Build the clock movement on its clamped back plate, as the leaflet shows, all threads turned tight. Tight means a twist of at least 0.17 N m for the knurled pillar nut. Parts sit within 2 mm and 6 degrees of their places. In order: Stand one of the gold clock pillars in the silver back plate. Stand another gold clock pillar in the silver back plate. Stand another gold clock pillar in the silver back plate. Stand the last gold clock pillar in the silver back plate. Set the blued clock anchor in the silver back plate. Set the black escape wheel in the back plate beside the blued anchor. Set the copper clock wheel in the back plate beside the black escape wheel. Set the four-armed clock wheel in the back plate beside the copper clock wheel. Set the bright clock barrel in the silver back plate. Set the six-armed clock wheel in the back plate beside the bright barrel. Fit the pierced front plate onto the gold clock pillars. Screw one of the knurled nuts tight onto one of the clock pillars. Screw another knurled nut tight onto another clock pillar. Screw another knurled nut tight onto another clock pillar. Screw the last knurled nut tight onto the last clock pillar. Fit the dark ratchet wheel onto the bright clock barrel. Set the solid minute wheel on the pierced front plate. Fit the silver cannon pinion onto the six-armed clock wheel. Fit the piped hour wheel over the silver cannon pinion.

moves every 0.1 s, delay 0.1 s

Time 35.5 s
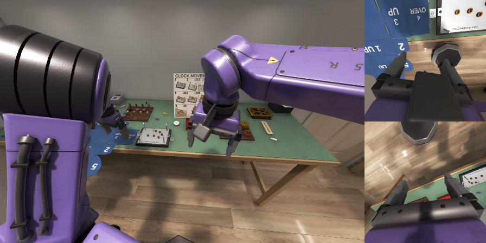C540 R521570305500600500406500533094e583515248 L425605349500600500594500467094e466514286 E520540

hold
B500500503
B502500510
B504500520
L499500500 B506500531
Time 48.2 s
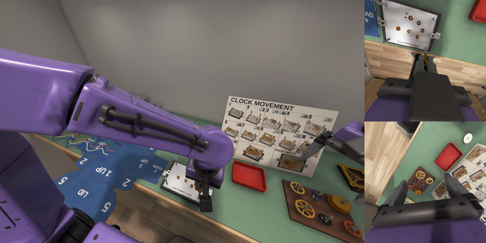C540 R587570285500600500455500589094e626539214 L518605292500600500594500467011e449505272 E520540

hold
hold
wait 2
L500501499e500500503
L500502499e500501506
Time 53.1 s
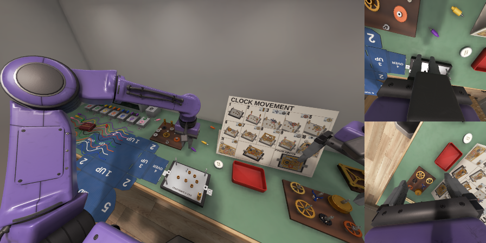C540 R587570285500600500454500589094e626539214 L506612344500600499594500467021e438526306 E520540

L483510581e514534527
L484510577e517535526
L486511570e521536523
L488510560e521534519
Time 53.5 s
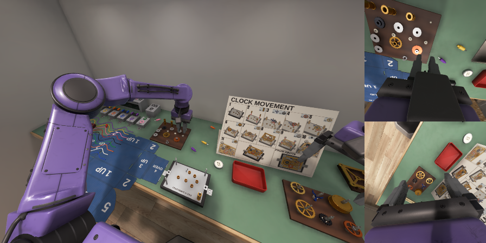C540 R587570285500600500454500589094e626539214 L501615368500600499594500467021e442537315 E520540

L490510548e520530515
L494507535e517524511
L497505523e512517507
L500503513
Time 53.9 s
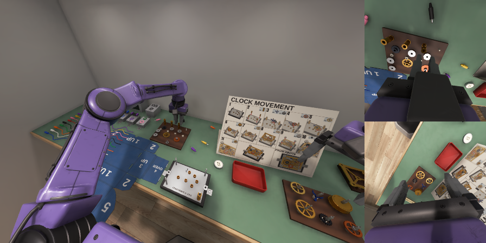C540 R587570285500600500454500589094e626539214 L496618387500600499594500467021e449547321 E520540

hold
hold
L500499500
hold
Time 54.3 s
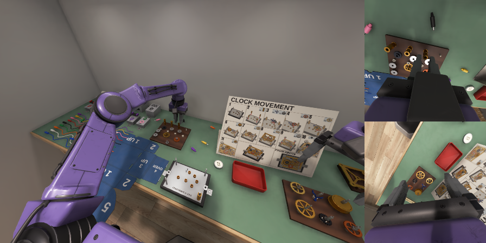C540 R587570285500600500454500589094e626539214 L496620392500600500594500467021e451550322 E520540

hold
hold
L500501500
L501502500
L501505501
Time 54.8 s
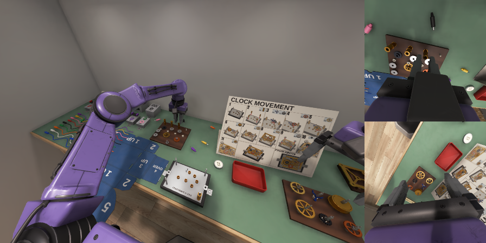C540 R587570285500600500454500589094e626539214 L496620391500600500594500467021e450550322 E520540

L501507501
L500510501
L500511500
L500511500
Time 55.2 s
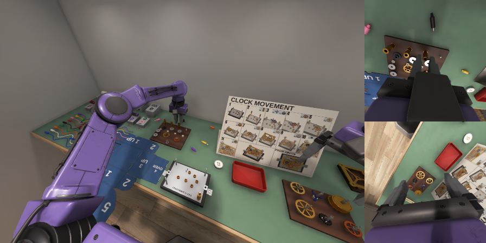C540 R587570285500600500454500589094e626539214 L496622392500600500594500467021e451551323 E520540

L500510500
L501508500
L500506500
hold
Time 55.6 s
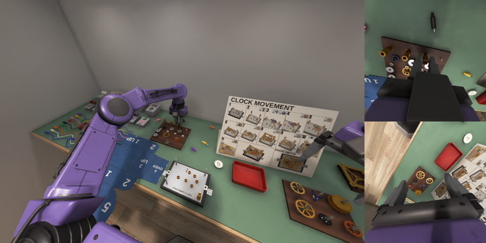C540 R587570285500600500454500589094e626539214 L496625392500600500594500467021e451552323 E520540

hold
hold
L500500500500500500479
hold
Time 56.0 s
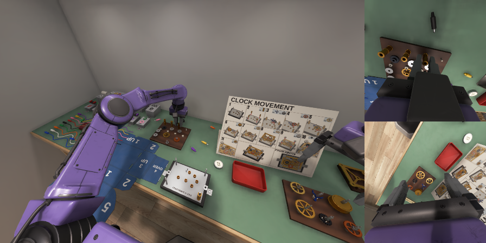C540 R587570285500600500454500589094e626539214 L496626392500600500594500467021e451552323 E520540

hold
hold
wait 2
L500498500
L500494500
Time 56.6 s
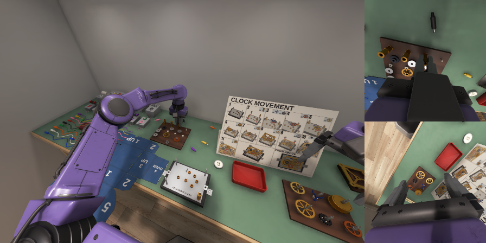C540 R587570285500600500454500589094e626539214 L496626392500600500594500467011e451552323 E520540

L500489500
L500483499
L500476498
L500471496
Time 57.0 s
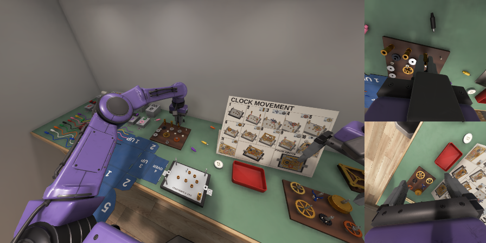C540 R587570285500600500454500589094e626539214 L496622392500600500594500467011e451551323 E520540

L499466490
L498464482e486476490
L496465469e475470486
L494467458
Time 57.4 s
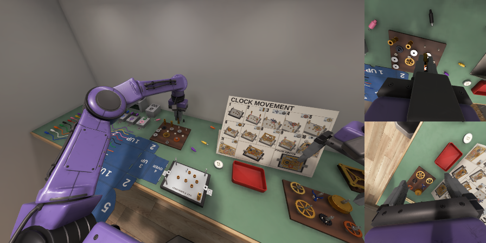C540 R587570285500600500454500589094e626539214 L496613389500600501594500467011e449545320 E520540

L493472444
L492478433
L491486424e459467467
L490493419e460473466
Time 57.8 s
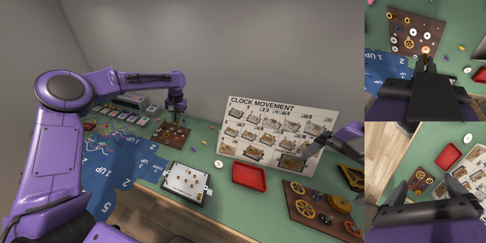C540 R587570285500600500454500589094e626539214 L494602370500600501594500467011e437533312 E520540

L490499417e462478466
L490504416498500501500e465482466
L490507416e468485467
L490509416e468493472
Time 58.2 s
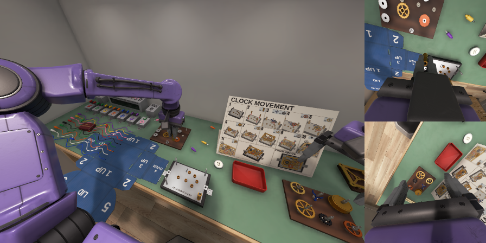C540 R587570285500600500454500589094e626539214 L491602346500600501594500467011e424524300 E520540

L490510420e465505482
L490509427e464516493
L491508438e469521501
L493506450e475522505
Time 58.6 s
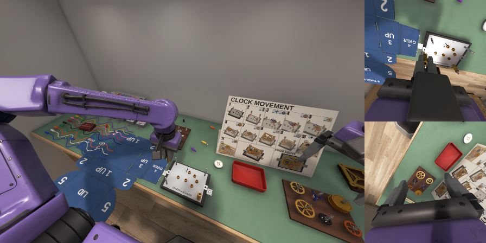C540 R587570285500600500454500589094e626539214 L488605317500600501594501467011e413524293 E520540

L495505464e483517506
L497503476e490513505
L499502487
L500501494
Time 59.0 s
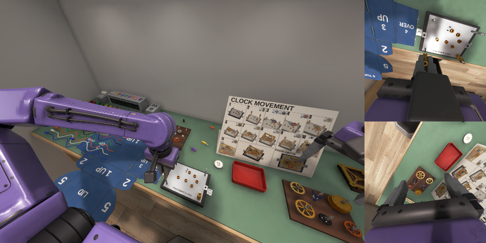C540 R587570285500600500455500589094e626539214 L486606305499600500594501467011e406530294 E520540

hold
hold
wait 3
L499501500
L499502501501500499500e496507504
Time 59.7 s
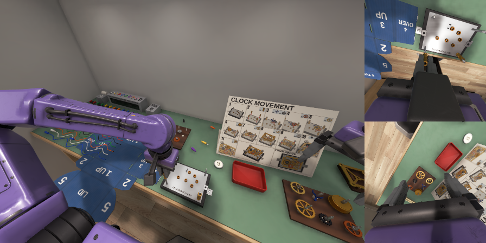C540 R587570285500600500454500589094e626539214 L487606304499600500594500467011e406531294 E520540

L500504501e496510507
L500506500e497511508
L500508500500500500500e500508507
L500511500
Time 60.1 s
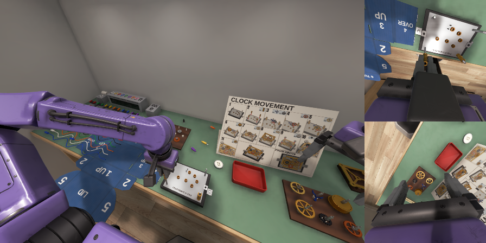C540 R587570285500600500454500589094e626539214 L486608304500600501594500467011e405533296 E520540

L500514500
L500518500
L500521500
L500524499
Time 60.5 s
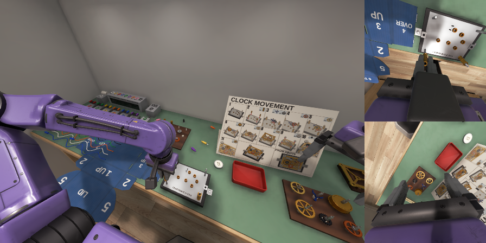C540 R587570285500600500454500589094e626539214 L486613305500600500594500467011e406535298 E520540

L500522500
L500520499
L500515500
L500511500e501505506
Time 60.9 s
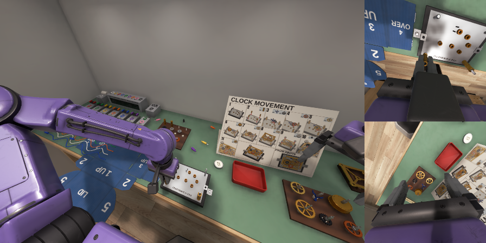C540 R587570285500600500454500589094e626539214 L486620304500600500594500467011e408536301 E520540

L500506500
L500504500
hold
hold
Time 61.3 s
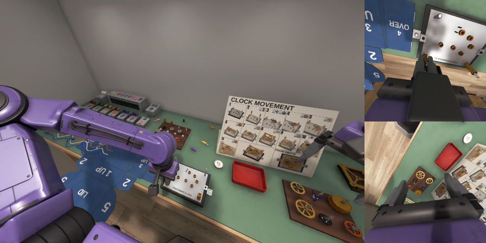C540 R587570285500600500454500589094e626539214 L486622304500600500594500467011e408537302 E520540

hold
hold
L500500500500500500510
L500500500500500500507
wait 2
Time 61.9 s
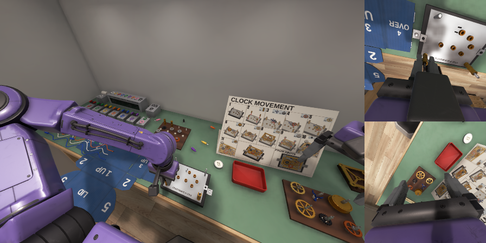C540 R587570285500600500454500589094e626539214 L486623305500600501594500467018e408537303 E520540

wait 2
L500498500
L500496500
L500491500
L500486499
L500480500
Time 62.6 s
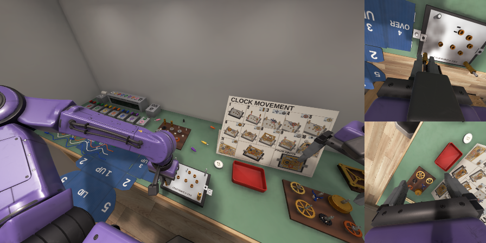C540 R587570285500600500454500589094e626539214 L486621305500600501594500467018e408537302 E520540

L500474502
L500472508e493497492
L499473516
L499479528
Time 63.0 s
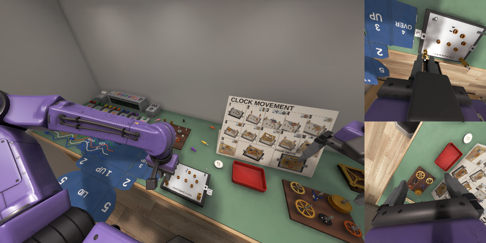C540 R587570285500600500454500589094e626539214 L486613306500600501594500467018e406535299 E520540

L499486541
L499494555e505507511
L500502567e510510517
L499508576e515512521
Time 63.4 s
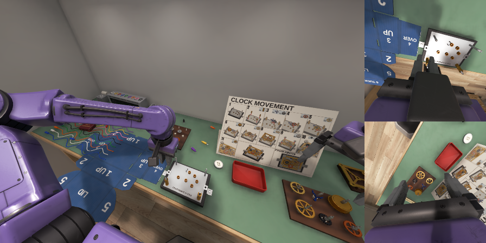C540 R587570285500600500455500589094e626539214 L486608320500600500594500467018e406536300 E520540

L499512582e520512523
L498513584500500500503e524512525
L498512585e528514526
L498512586e532515527
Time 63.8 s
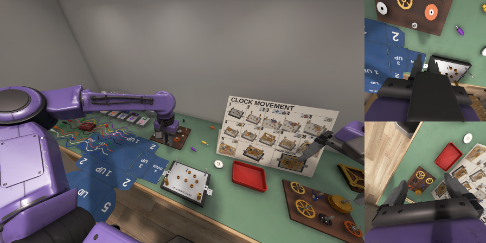C540 R587570285500600500454500589094e626539214 L486611346500600499594500467021e412540307 E520540

L499512586e537518527
L499512583e541521527
L499513578e544523525
L500512569e544525522
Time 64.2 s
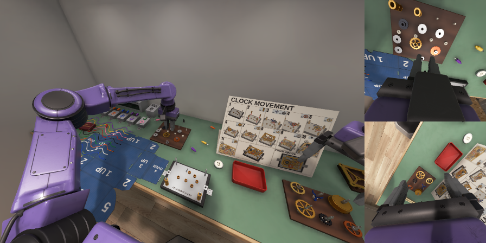C540 R587570285500600500455500589094e626539214 L485615374500600498594499467021e424545316 E520540

L500511557e541525518
L500509543e533523513
L500507530
L500505519
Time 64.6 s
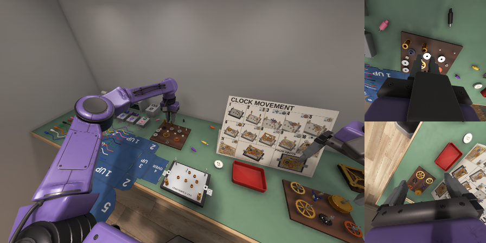C540 R587570285500600500454500589094e626539214 L484618393500600499594499467021e437553323 E520540

hold
hold
L501500501
hold
hold
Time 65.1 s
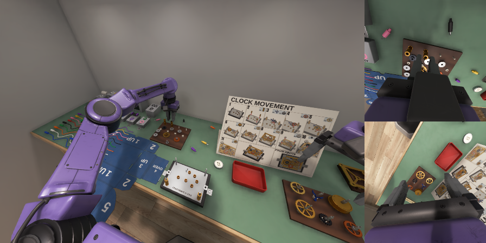C540 R587570285500600500454500589094e626539214 L484619396500600499594500467021e442557324 E520540

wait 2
L500501500
L500502500
L501505500
L501507500
L501510500
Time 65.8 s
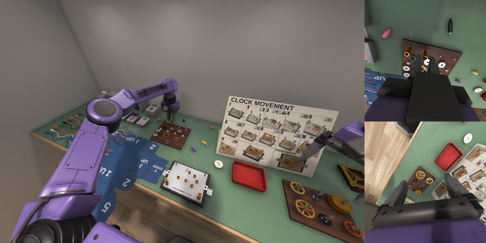C540 R587570285500600500454500589094e626539214 L484620396500600500594500467021e442557324 E520540

L500511500
L500511500
L500510500
L500508500
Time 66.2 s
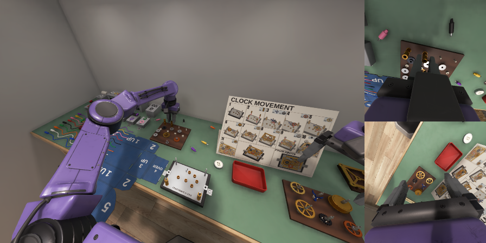C540 R587570285500600500454500589094e626539214 L485624396500600500594500467021e442558325 E520540

L500506500
hold
L500502499
hold
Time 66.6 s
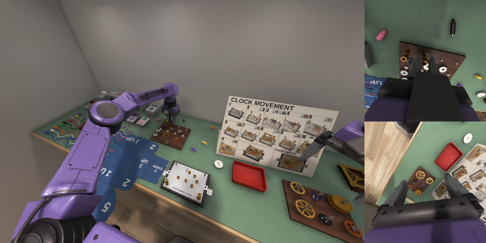C540 R587570285500600500454500589094e626539214 L485626396500600500594500467021e442559325 E520540

L500500500500500500479
hold
hold
hold
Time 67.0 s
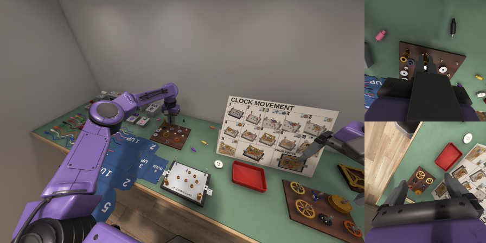C540 R587570285500600500454500589094e626539214 L485626396500600500594500467011e442559325 E520540

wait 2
L500497500
L500493500
L500485500
L500478499
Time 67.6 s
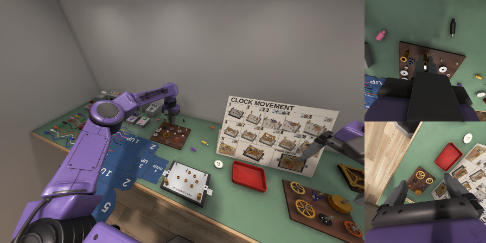C540 R587570285500600500454500589094e626539214 L485625396500600500594500467011e442559325 E520540

L500469498
L501464496
L505462489
L510464480e490479492
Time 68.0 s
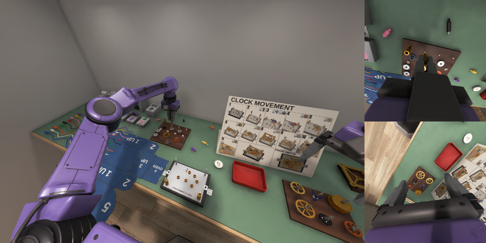C540 R587570285500600500454500589094e626539214 L485617396500600500594500467011e442555324 E520540

L516470468e484477490
L521477457e481476488
L527486444e481475486
L532493434e483476485
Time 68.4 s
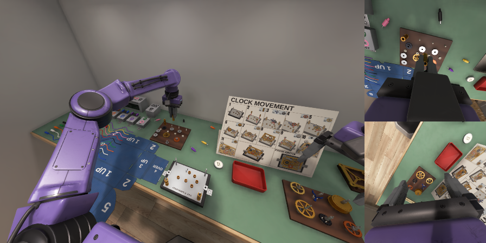C540 R587570285500600500455500589094e626539214 L489606387500600500594500467011e438547321 E520540

L535499427e488477485
L537502424e494478486
L537503422e500479487
L538503422e506480488
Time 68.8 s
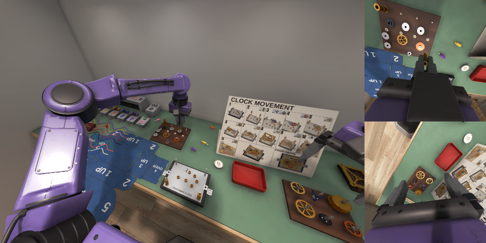C540 R587570285500600500454500589094e626539214 L501604365500600501594500467011e433539316 E520540

L538503422e513480489
L538503422500500500500e518480489
L536503426e522481489
L533503432e524483489
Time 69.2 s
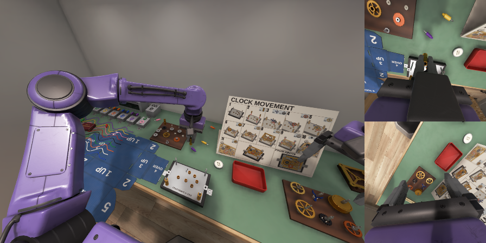C540 R587570285500600500455500589094e626539214 L514605340500600501594500467011e436532312 E520540

L528503442499500500500e524487490
L523502452e521489491
L517502465e516493494
L511501477
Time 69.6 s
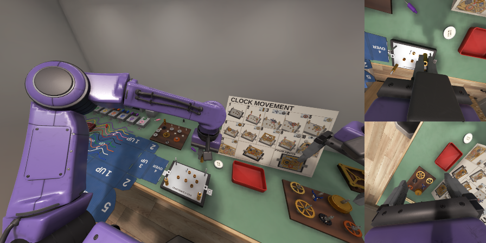C540 R587570285500600500454500589094e626539214 L523606319499600501594501467011e444527308 E520540

L506500487
hold
L501500498
hold
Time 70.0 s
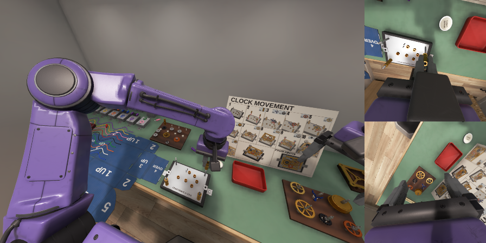C540 R587570285500600500454500589094e626539214 L526607313500600500594500467011e447526307 E520540

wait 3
L500501500
L501502501
L501504501
L500505501
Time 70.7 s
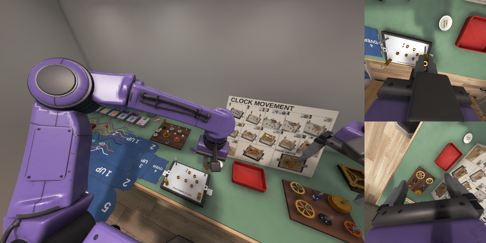C540 R587570285500600500454500589094e626539214 L527607313500600500594500467011e447526307 E520540

L500508500
L500511500
L500514500
L500518500
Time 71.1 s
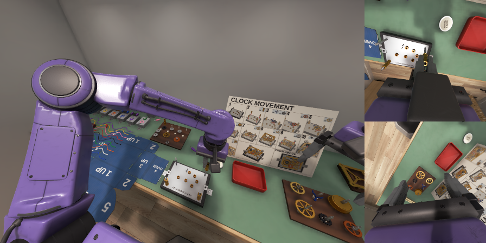C540 R587570285500600500454500589094e626539214 L527609314500600500594500467011e448526308 E520540

L500521499
L500523499e505509508
L500522499
L500520500
